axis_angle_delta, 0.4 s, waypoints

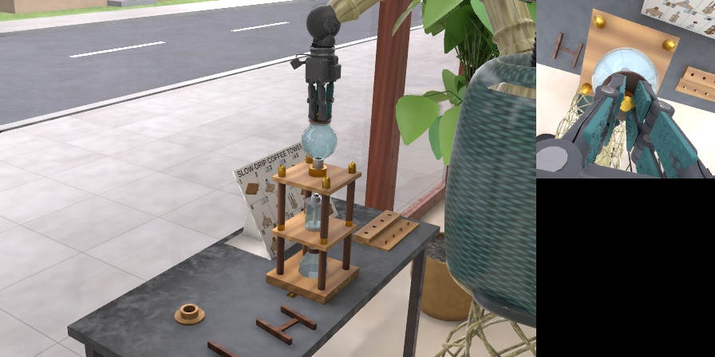R 581 -90 509, 0 0 -100, -7 -100 0, 13. Base. Camera -118 1305 919, 49 -79 -36, -85 -53 1

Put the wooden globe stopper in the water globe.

position: 0.0 0.0 -0.1; rotation: -0.19 -0.80 -0.57 0.1; gripper: 3.3
base: 0.0 0.0 0.0
